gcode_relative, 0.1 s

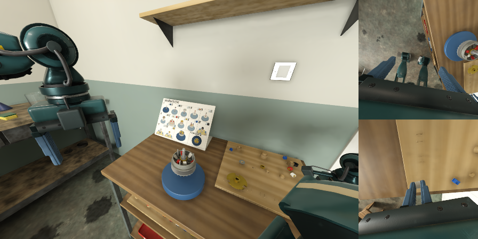R 74 -587 66, 2 1 -100, 63 -77 1, 13. L 415 24 332, 0 0 -100, 0 -100 0, 110. Base. Head -30 25. Camera 109 -46 518, 79 -45 -42, -50 -87 0

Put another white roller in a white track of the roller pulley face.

T1 G91 G1 X16.7 Y14.4 Z8.6 A0.0 B0.0 C0.0 S7.0
